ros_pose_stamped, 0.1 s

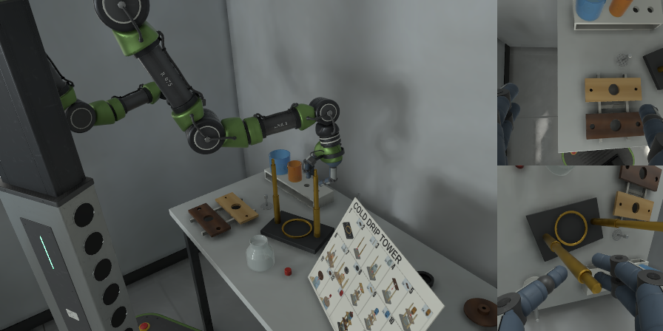R 416 -547 975, 13 41 -90, 27 86 43, 27, tips 0 -23 145, 12 21 147, -12 22 147. L 523 -57 998, 28 -29 -91, -59 -80 7, 126, tips 0 75 145, 12 -74 147, -12 -74 147. Base. Camera -689 -975 1690, 75 45 -48, 47 -88 -10
right_pose: {position: {x: 0.4159, y: -0.5475, z: 0.9749}, orientation: {x: 0.147, y: 0.965, z: 0.216, w: 0.032}}
right_gripper: {position: 0.0271}
right_thumb: {thumb_x: 0.0000, thumb_y: -0.0225, thumb_z: 0.1453}
right_index: {index_x: 0.0115, index_y: 0.0213, index_z: 0.1468}
right_middle: {middle_x: -0.0115, middle_y: 0.0220, middle_z: 0.1467}
left_pose: {position: {x: 0.5234, y: -0.0569, z: 0.9981}, orientation: {x: 0.932, y: -0.299, z: 0.183, w: 0.096}}
left_gripper: {position: 0.1261}
left_thumb: {thumb_x: 0.0000, thumb_y: 0.0752, thumb_z: 0.1454}
left_index: {index_x: 0.0115, index_y: -0.0741, index_z: 0.1465}
left_middle: {middle_x: -0.0115, middle_y: -0.0741, middle_z: 0.1465}
base: {forward: 0.0000, left: 0.0000, turn_left: 0.000}

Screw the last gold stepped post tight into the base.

right_pose: {position: {x: 0.4183, y: -0.5480, z: 0.9747}, orientation: {x: -0.154, y: 0.964, z: 0.212, w: -0.035}}
right_gripper: {position: 0.0272}
right_thumb: {thumb_x: 0.0000, thumb_y: -0.0226, thumb_z: 0.1453}
right_index: {index_x: 0.0115, index_y: 0.0215, index_z: 0.1463}
right_middle: {middle_x: -0.0115, middle_y: 0.0222, middle_z: 0.1467}
left_pose: {position: {x: 0.5235, y: -0.0569, z: 0.9980}, orientation: {x: 0.932, y: -0.299, z: 0.183, w: 0.096}}
base: {forward: -0.0001, left: 0.0001, turn_left: 0.000}
